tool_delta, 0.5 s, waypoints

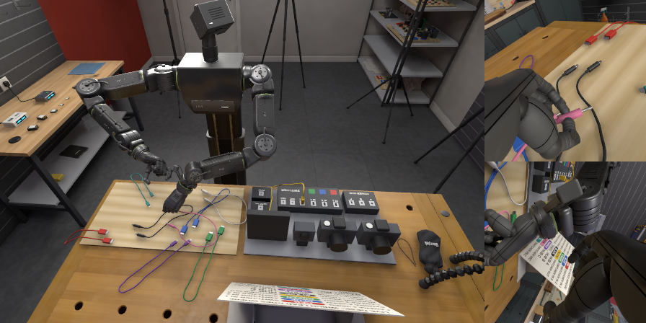R -333 703 667, 14 48 -87, 99 -6 13, 37, tips 13 4 99, 13 71 95, 5 37 63, -9 33 55, -18 32 50. L -327 868 670, -33 93 17, 51 2 86, 1, tips 15 -27 90, 16 -44 91, 6 -38 53, -9 -36 47, -19 -35 43. Base. Camera 925, -2 68 74, 100 4 0

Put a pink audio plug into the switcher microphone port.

R544460513510516503488t500509492i500494496m500500500r500501500l501500500 L534546336490531503499t501488495i502511493m500500500r501501500l500500500 B500500500
